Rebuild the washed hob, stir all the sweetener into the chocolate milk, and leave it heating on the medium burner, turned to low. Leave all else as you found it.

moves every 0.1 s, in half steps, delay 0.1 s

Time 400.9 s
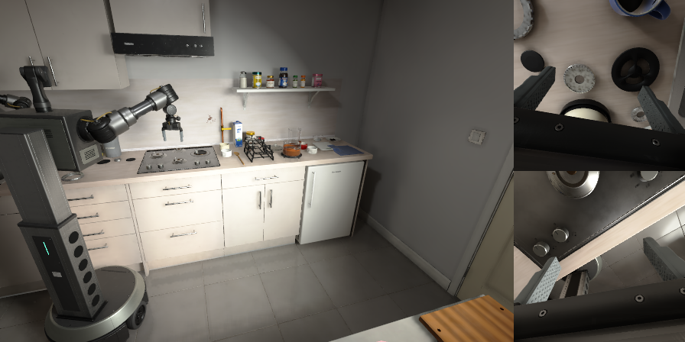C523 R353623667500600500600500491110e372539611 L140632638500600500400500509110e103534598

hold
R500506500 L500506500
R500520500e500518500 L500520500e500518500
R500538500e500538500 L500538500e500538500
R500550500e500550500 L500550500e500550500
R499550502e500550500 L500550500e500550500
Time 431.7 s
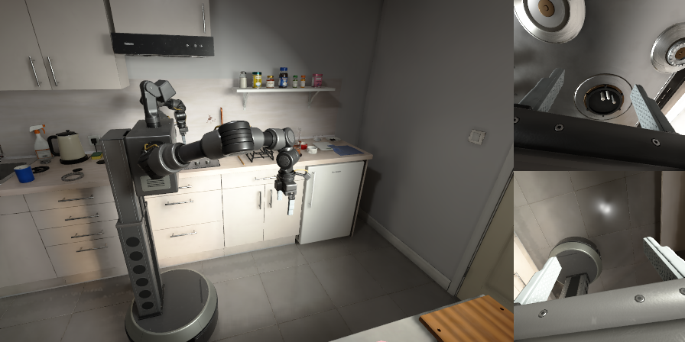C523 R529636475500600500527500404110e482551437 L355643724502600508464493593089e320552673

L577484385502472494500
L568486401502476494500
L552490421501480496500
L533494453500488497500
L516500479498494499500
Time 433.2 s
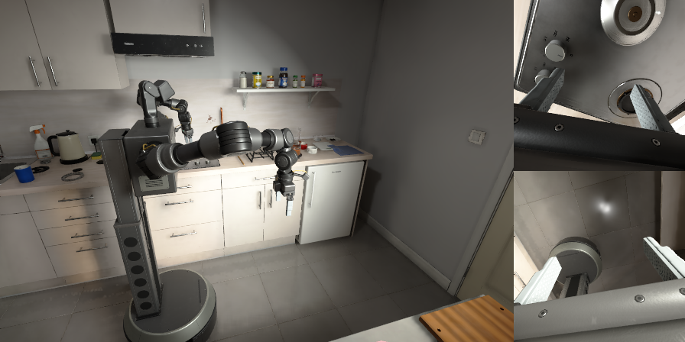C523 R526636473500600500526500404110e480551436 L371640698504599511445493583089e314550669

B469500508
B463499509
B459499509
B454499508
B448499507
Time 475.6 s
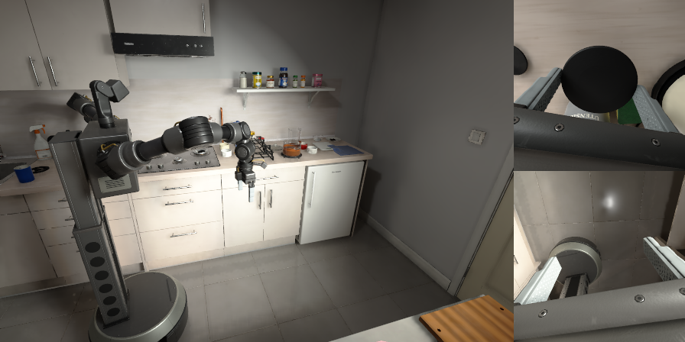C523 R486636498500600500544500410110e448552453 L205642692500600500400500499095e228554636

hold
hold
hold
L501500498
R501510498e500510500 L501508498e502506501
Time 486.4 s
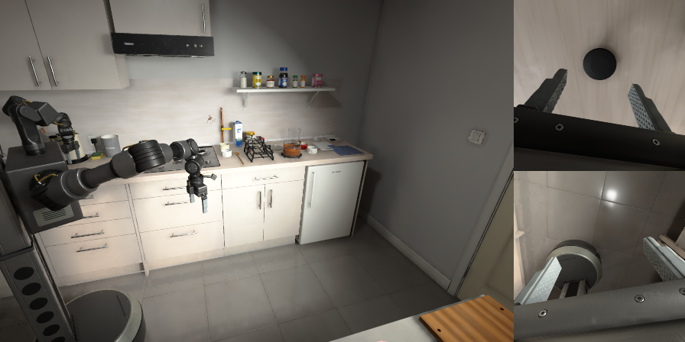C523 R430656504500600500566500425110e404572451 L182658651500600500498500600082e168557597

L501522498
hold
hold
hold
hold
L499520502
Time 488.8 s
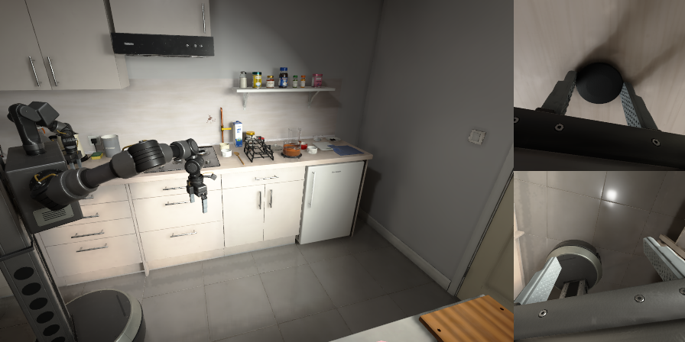C523 R430656504500600500566500425110e404572451 L182674651500600500498500600059e166567603

L500452500
L501430498
L499424514
L495428539
L491442568498498499500
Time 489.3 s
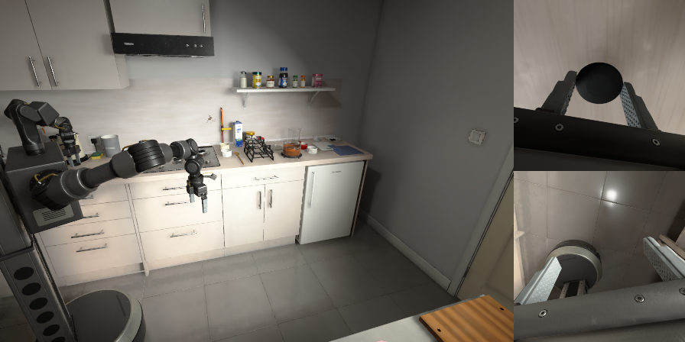C523 R430656504500600500566500425110e404572451 L182662652500600500498500600059e167560599

L488456592
L488470589500496500500
L490480570
L493488542
hold
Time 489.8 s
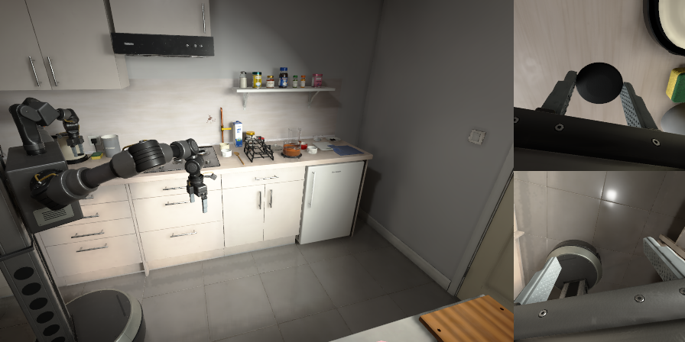C523 R430656505500600500566500425110e404572451 L180652670500600499496501600059e178560609

hold
L500498500
hold
hold
B505500498
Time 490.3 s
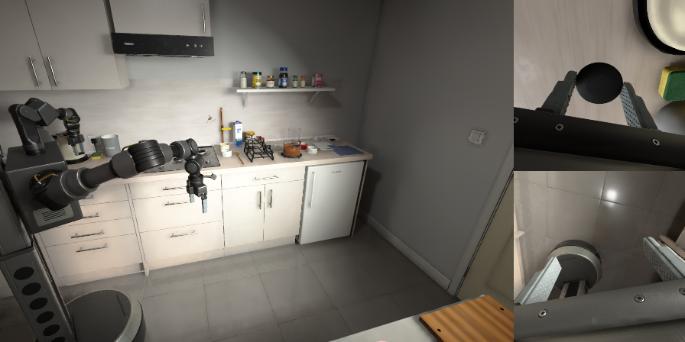C523 R430656504500600500566500425110e404572451 L179651672500600500496500600059e180561611

B514500494
B525500489
B535499483
B543499478
R506504499 L506500502 B551499476
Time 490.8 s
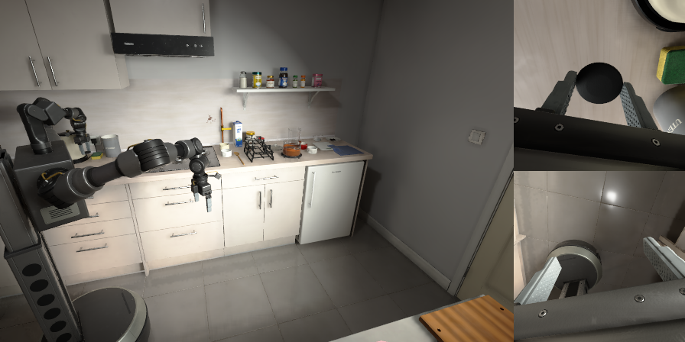C523 R437655506500600500564500423110e410572453 L190651680501600500499500600059e190561619

L503498500 B559499475
B564498472
B568498469
B571498469
B572498470
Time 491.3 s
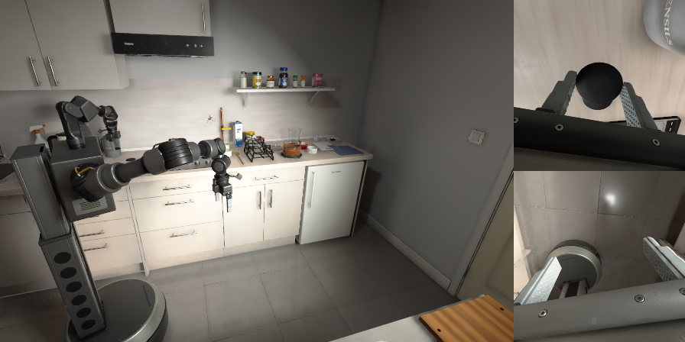C523 R462656507500600500556500417110e430572457 L234651706500600500509500600059e227561644

B572498469
B569498470
B566498471
B560498473
B554498477
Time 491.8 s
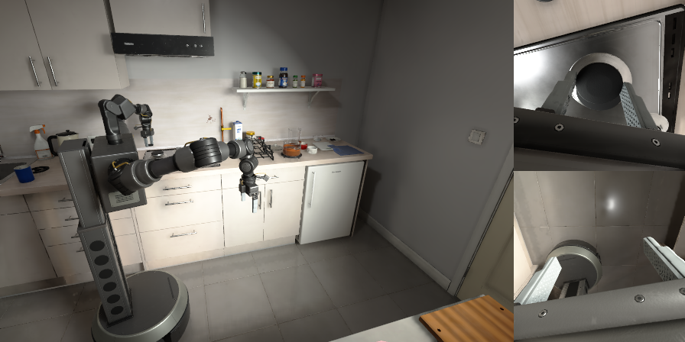C523 R493656507500600500546500411110e455572461 L288651729500600500520500598059e274561669

B546499481
B537499486
R494496501 L494498498 B528499489
R494496501 B518499492
B508500498
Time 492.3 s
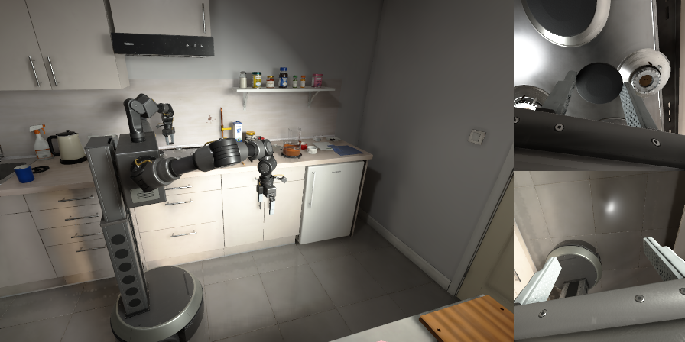C523 R511656506500600500540500408110e470572462 L322651741500600500526500596059e304561682

hold
L494498498
hold
hold
hold
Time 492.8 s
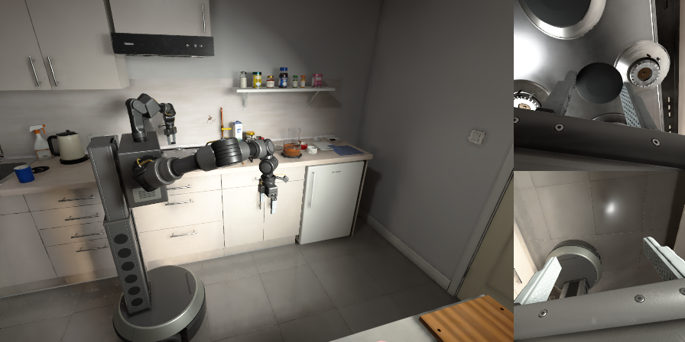C523 R512656506500600500540500408110e472572462 L324651742500600500527500596059e306561683

L507498520
L512498547500498500500
L520500576
L527502591500498500500
L526504582502498501500
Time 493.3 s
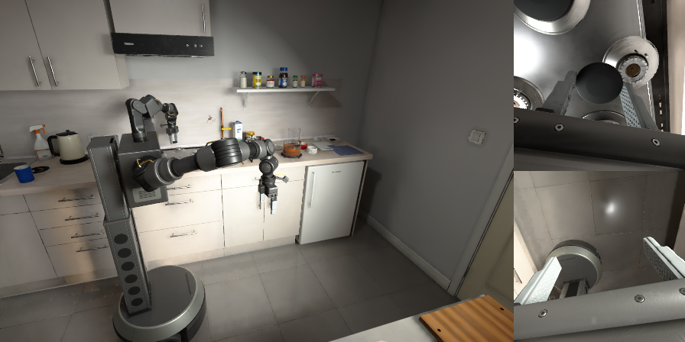C523 R512656506500600500540500408110e472572462 L326650747500600500526500597059e315564687

R502500501 L517506560
L506516532503498500500
L499526512
L499526502
hold
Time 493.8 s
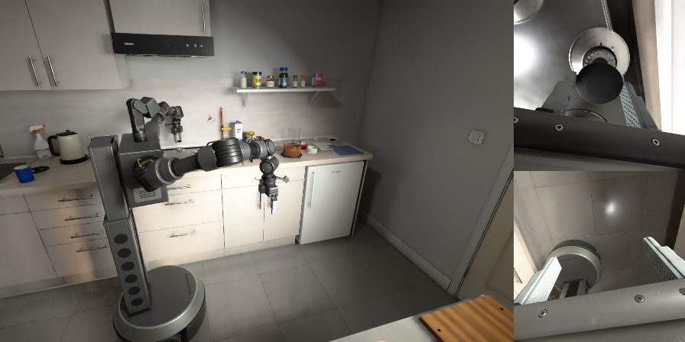C523 R513656506500600500540500408110e472572462 L330654763500600500524500597059e329575694

hold
hold
hold
R498500499
hold
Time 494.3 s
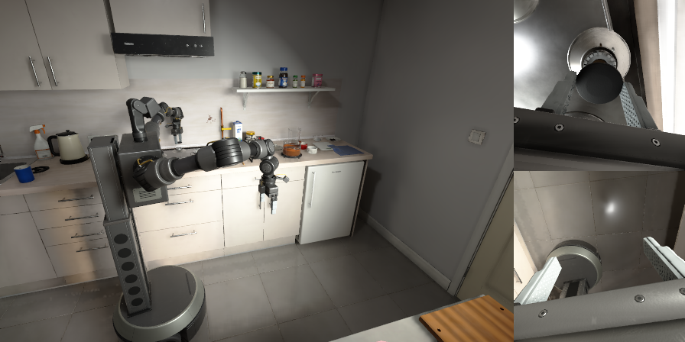C523 R513656506500600500540500408110e472572462 L330656763500600500524500597059e329575694

L497512500
L497528500
L494542501
L496544502
L497536500
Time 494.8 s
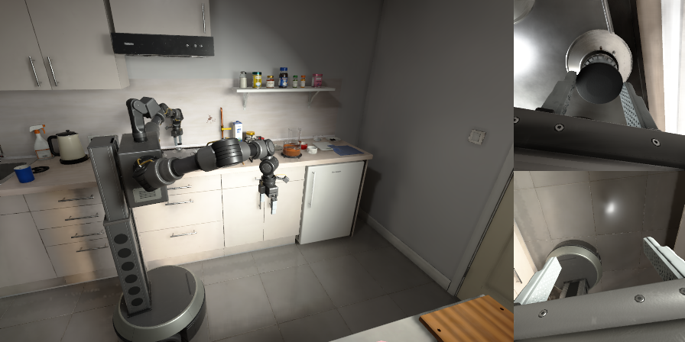C523 R513656506500600500540500408110e472572462 L330659763500600500524500597059e328578695

L498526499
L500516500
L500514500
L500510500
hold
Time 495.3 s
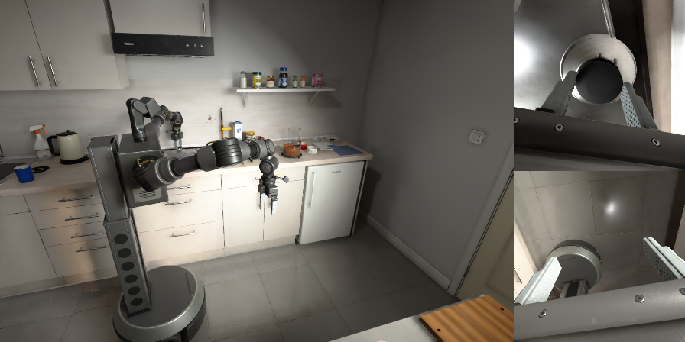C523 R513656506500600500540500408110e472572462 L329667763500600500524500597059e327582696

hold
L500502500500500500513
L500500500
hold
hold
hold
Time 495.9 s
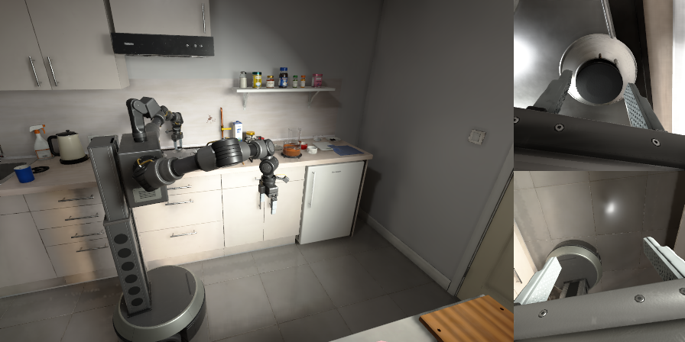C523 R513656506500600500540500408110e472572462 L329668763500600500524500597072e327582696

hold
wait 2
L500490500
L500466500
L494442498500500500522
L478426493500498500500
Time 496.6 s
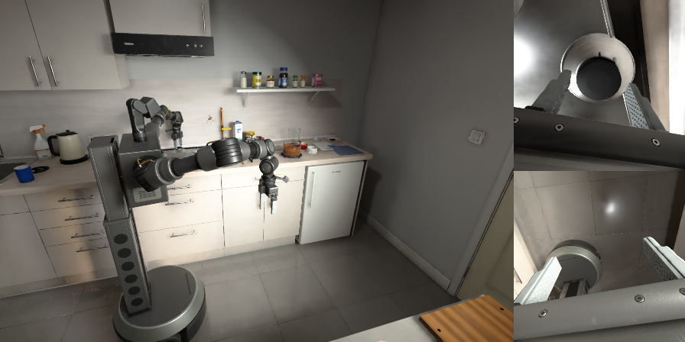C523 R513656506500600500540500408110e472572462 L329664763500600500525500597072e327580696

L451428485500496500500
L414446475500494500500
L387468467498492499500
L373486459498490499500
L372496453499490502500e410480467
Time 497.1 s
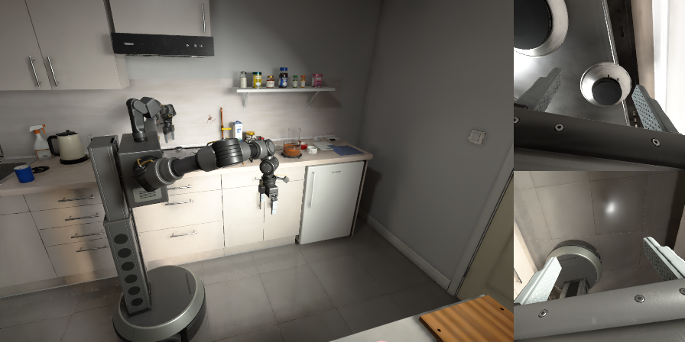C523 R513656506500600500540500408110e472572462 L311650758501600500520499598094e317571691

L377502444499490502500e407478460
L378502435499490502500
L383504426499488502500
L389508418499488502500
L396512411499490502500
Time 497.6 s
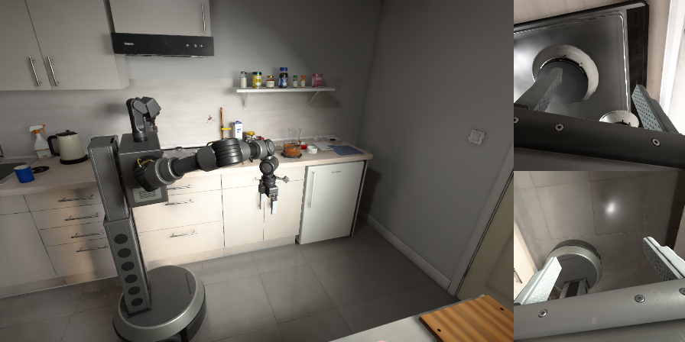C523 R513656506500600500540500408110e472572462 L285651745501600500512500599094e294567681

L404514405500490500500
L413516396500490500500
L419520391499490502500
L425526393499490502500
L435534403499492502500
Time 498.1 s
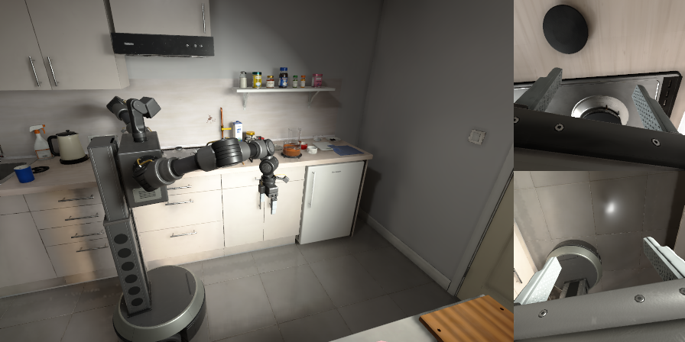C523 R512656506500600500540500408110e472572462 L260655718500600500503500600094e272563661

L454538428500494500500
L474534455
L487518480
L496506495
hold
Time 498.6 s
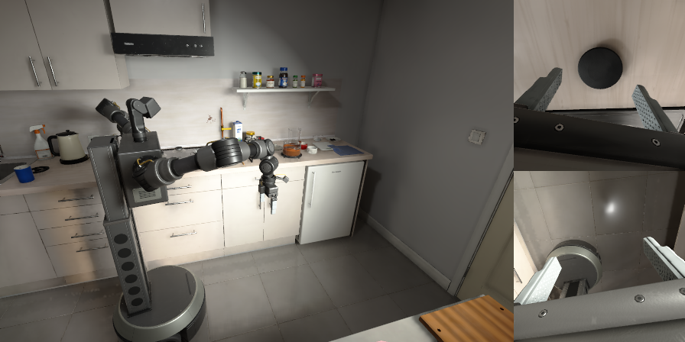C523 R512656506500600500540500408110e472572462 L251663705500600500499500600094e261565648

hold
L500518500500498500500
L499538502
L499546502
L499540502499500502500
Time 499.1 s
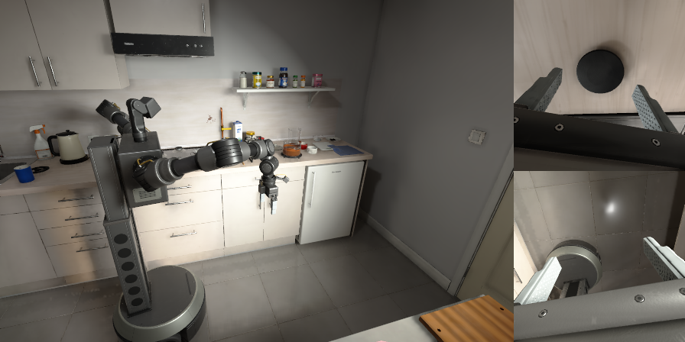C523 R513656506500600500540500408110e472572462 L251667705500600500498500600094e261567649

L500534500
L500528500
L501516498
L500506500
hold
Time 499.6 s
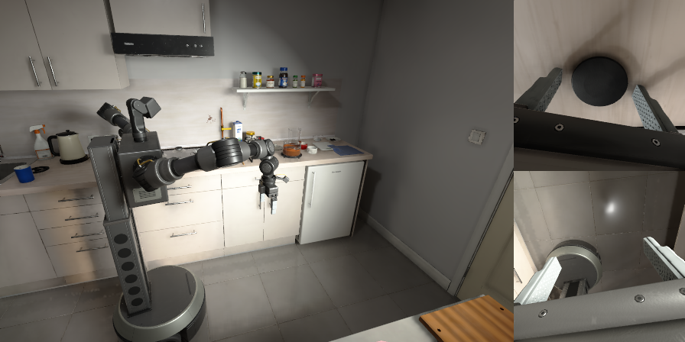C523 R513656506500600500540500408110e472572462 L251674705499600500498500600094e260572651

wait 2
L500500500500500500460
L500500500500500500460
L500500500500500500460
L500500500500500500460
L500500500500500500490
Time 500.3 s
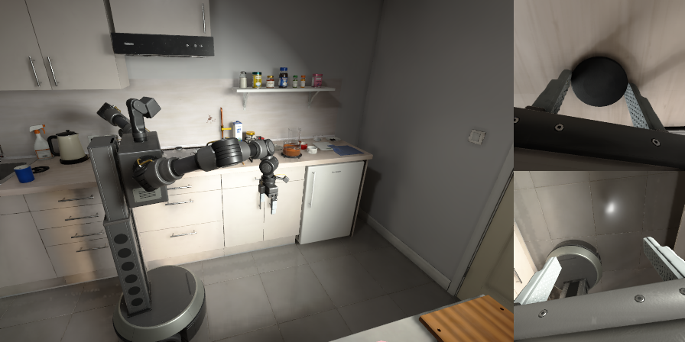C523 R513656506500600500540500408110e472572462 L251674705499600500498500600071e260572651

L500500500500500500490
L500486500500500500490
L501464498
L509436502500502500500
L525410507500508500500
L556406515500516500500
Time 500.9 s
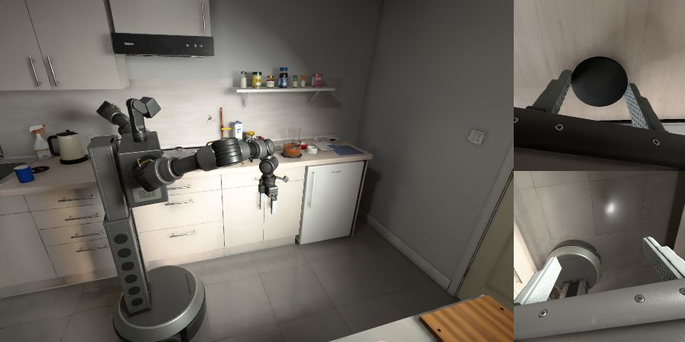C523 R512656506500600500540500408110e472572462 L252668705499600500499500600071e261568650

L593424526500528500500
L620446533498536499500
L632460535498540499500
L638470530500542497500
L640474518501544498500
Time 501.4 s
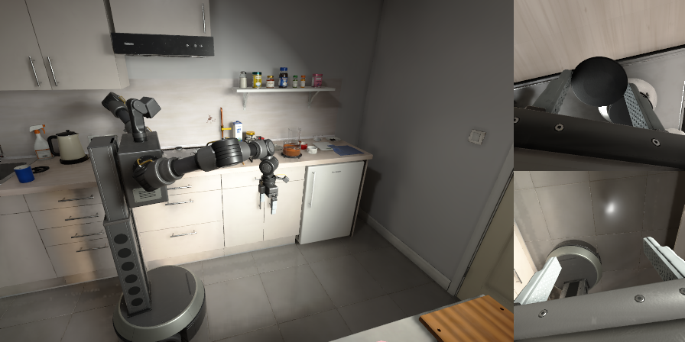C523 R513656506500600500540500408110e472572462 L274651712499600499522501598071e272555653

L641478506501544498500
L642480495500544500500
L640486484500544500500
L641488474500544497500
L637492461500542497500
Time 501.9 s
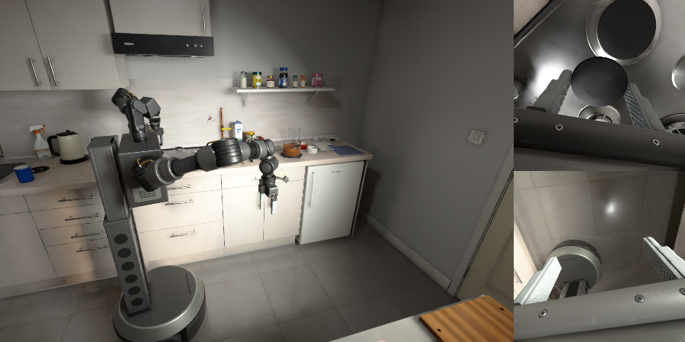C523 R513656506500600500540500408110e472572462 L305646713499600500553501585071e283550661

L636494453500542497500
L628508447500540500500
L620526448498538499500
L591544459498530499500
L553556477500518497500
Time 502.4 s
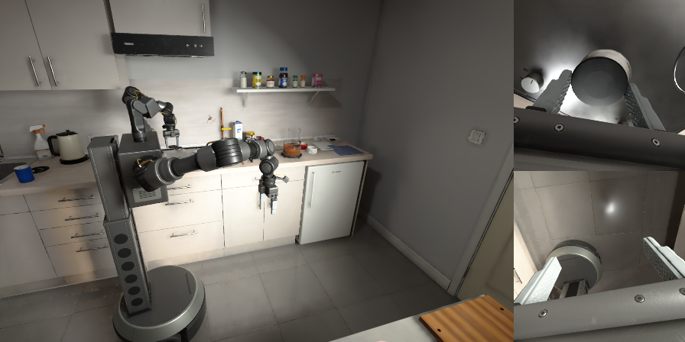C523 R513656506500600500540500408110e472572462 L341647702499600500581501558071e295549669

L520548490
L502526497
hold
hold
L501498498
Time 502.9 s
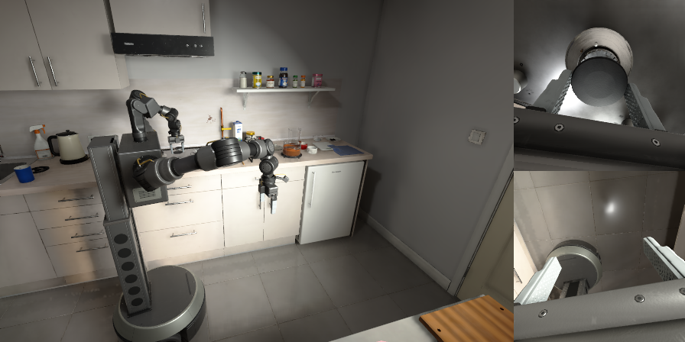C523 R512656506500600500540500408110e472572462 L347655699500600500586500552071e299554675

hold
hold
L500516500
L501532498
L501544498
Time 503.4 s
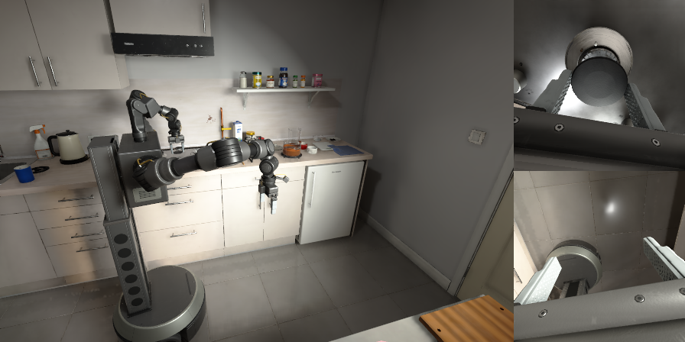C523 R512656506500600500540500408110e472572462 L348656699500600500586500552071e299555676

L502544501
L500536500
L500524500
L498516499
L500514500
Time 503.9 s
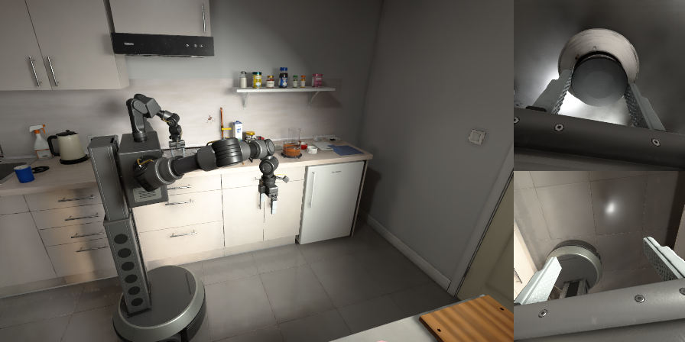C523 R513656506500600500540500408110e472572462 L348666699500600500586500552071e300561680

Le508502503
hold
L500502500
hold
hold
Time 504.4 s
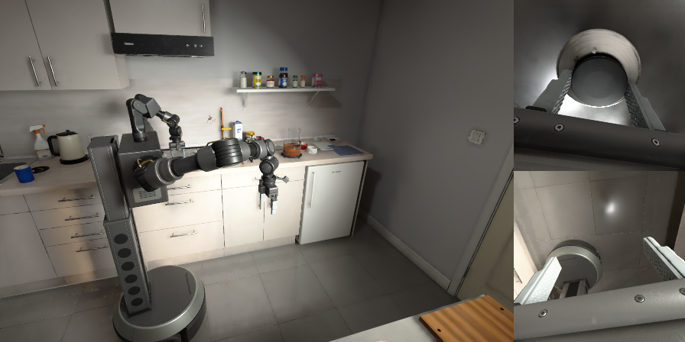C523 R513656506500600500540500408110e472572462 L348667699500600500586500552071e300562681

L500502500500500500513
hold
L500500500
hold
hold
hold
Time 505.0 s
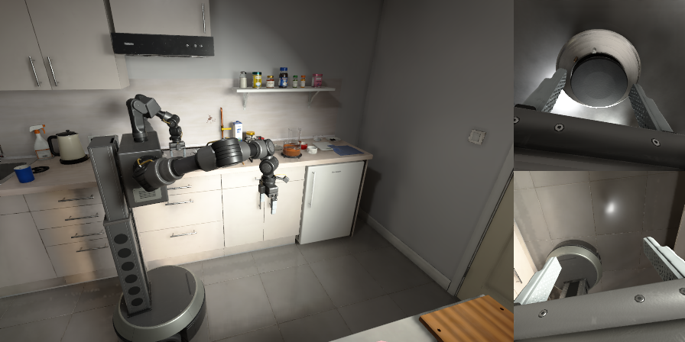C523 R513656506500600500540500408110e472572462 L348667699500600500586500552084e301562681

L500486500
L500460500
L493434502500500500508
L485422504500498500500
L456428512500496500500
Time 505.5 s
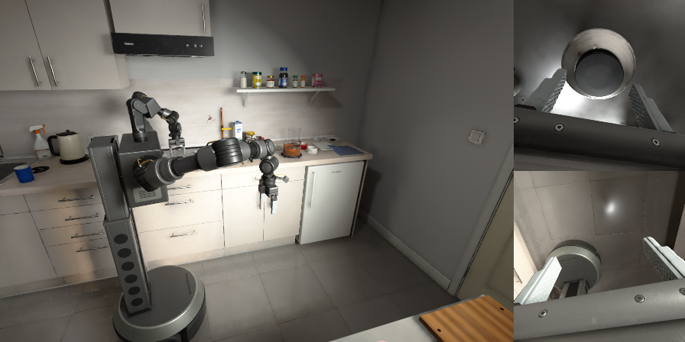C523 R513656506500600500540500408110e472572462 L347659699500600500585500552089e300557678

L419442527500494500500
L400460532500492500500
L410476530500492500500
L441488518
L474494508
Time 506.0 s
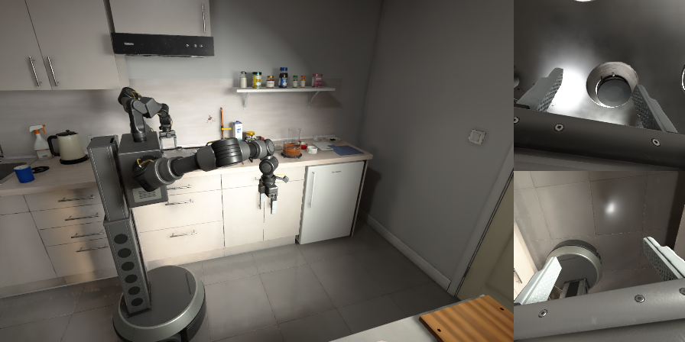C523 R512656506500600500540500408110e472572462 L329648705500600500582500557092e289550665

L496498502
hold
hold
R498498499 L500500500 B499500501
B495500501
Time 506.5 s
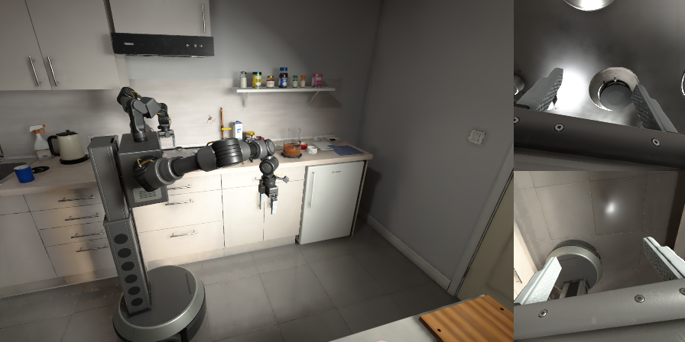C523 R513656506500600500540500408110e472572462 L327647705500600500582500557092e288549664

B488500502
B478500504
B468500506
B459500507
B452500508
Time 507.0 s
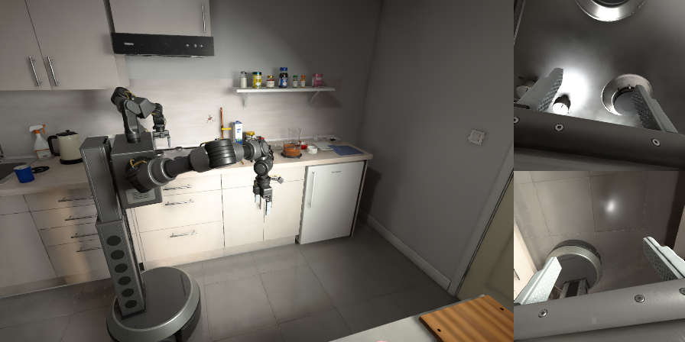C523 R504656504499600500541500409110e465572460 L316647701499600500582500558092e280549660

B445499510
L500500500 B438499511
B434499510
B431499509
B429499511
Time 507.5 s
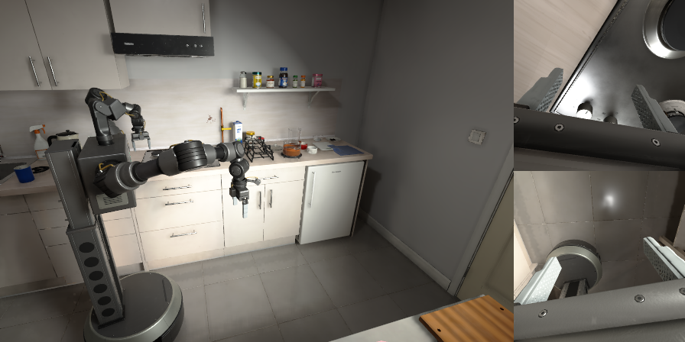C523 R480656498500600500544500410110e441572452 L286647689500600500580500560092e249549646

B428499511
B428499511
B430499511
B432499511
B436499510
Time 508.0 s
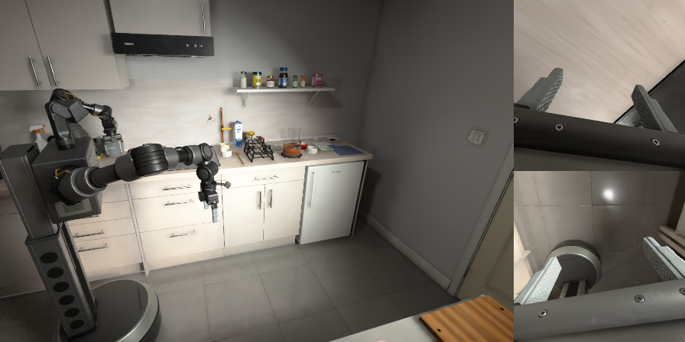C523 R444656487500600500548500412110e410572441 L241647669500600500577500564092e210549626

B441499509
B447500507
B455500506
B463500506
B471500506
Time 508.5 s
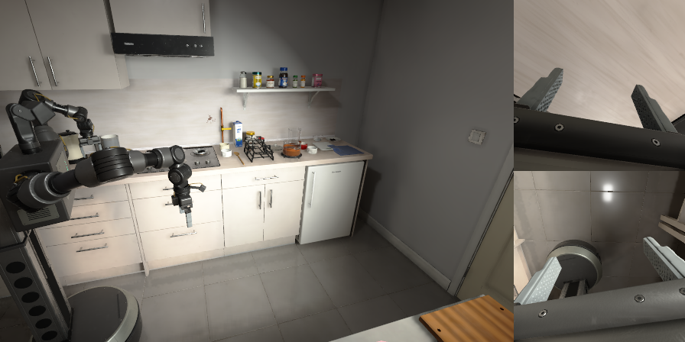C523 R420656477500600500550500414110e387572430 L212647654500600501575500566092e181549609

B481500503
B491500502
hold
hold
hold
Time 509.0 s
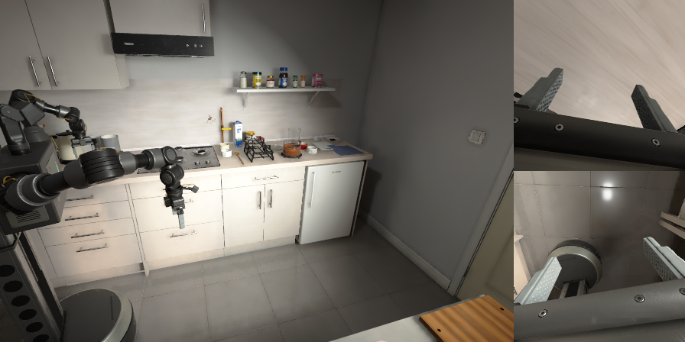C523 R415656476500600500551500414110e380572427 L205647650500600500575500567092e172549604

hold
hold
hold
hold
L476502502
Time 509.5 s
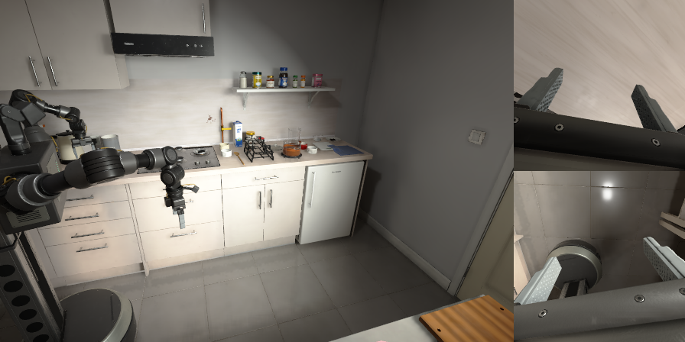C523 R415656476500600500551500414110e380572428 L205647650500600500574500567092e172549604

L444504500
L404506500500498500500
L382506501500496500500
L369508501500496500500
L366512501
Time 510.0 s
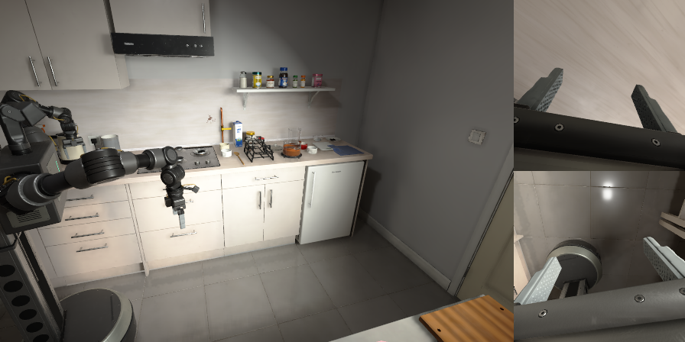C523 R415656476500600500551500414110e380572428 L186649650500600500573500568092e166550599

L366512501500498500500
L366514501499496502500
L368514502
L368516502500496503500
L368518502
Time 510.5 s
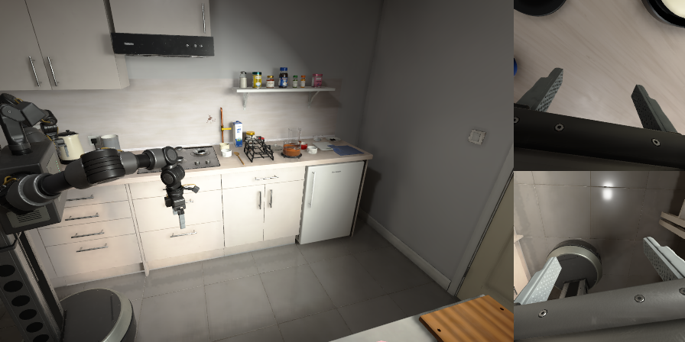C523 R415656476500600500551500414110e380572428 L154652650500600500572500569092e160553593

L368522502502496501500
L372528503
L378534503500498500500
L405536503499498502500
L439534501
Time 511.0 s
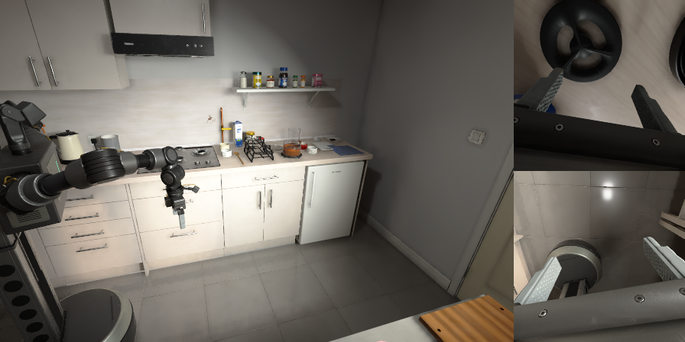C523 R415656476500600500551500414110e380572428 L122658651501600500570500571092e155563597

L472522501
hold
L500500500
hold
hold
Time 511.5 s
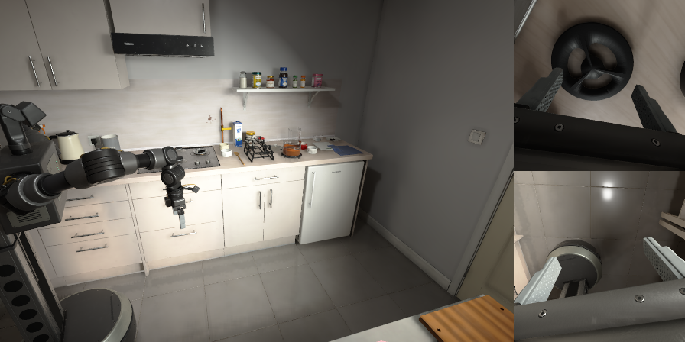C523 R415656476500600500551500414110e380572428 L117662651500600500570500572092e154569600

hold
L505518506
L510536513501502498500
L510546513
L506544509
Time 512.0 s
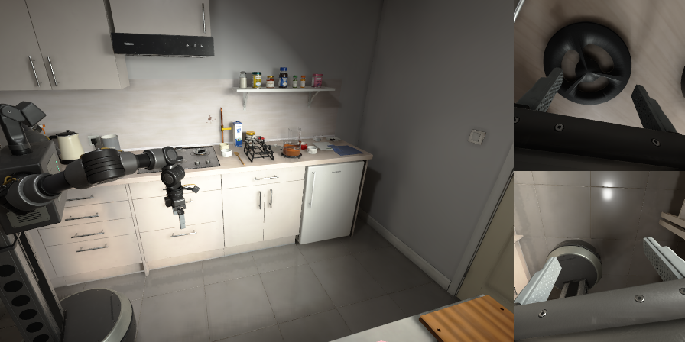C523 R415656476500600500551500414110e380572428 L118667652500600500570500571092e153571601

L502536504
L502530501
L501516498
hold
L500500500
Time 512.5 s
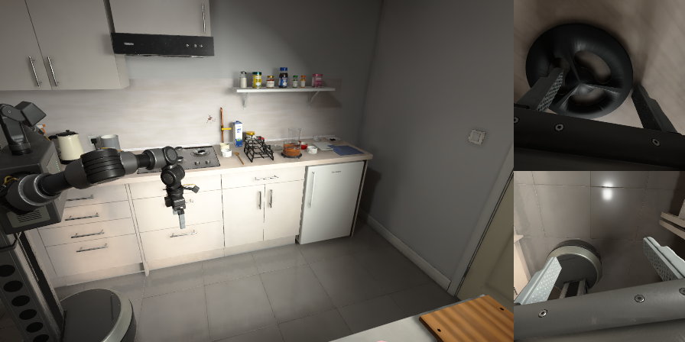C523 R415656476500600500551500414110e380572428 L119674653500600500570500571092e152576603

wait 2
L500500500500500500460
L500500500500500500460
L500500500500500500460
L500500500500500500460
L500500500502500501490
L500500500502500501490
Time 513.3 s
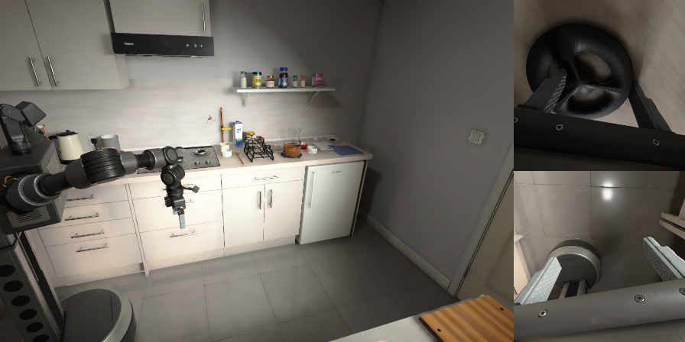C523 R415656476500600500551500414110e380572428 L118674653500600500570500571082e152576603

L501488498500500500490
L500468497
L504442498500498500500
L516422495500494500500
L545418494500484500500
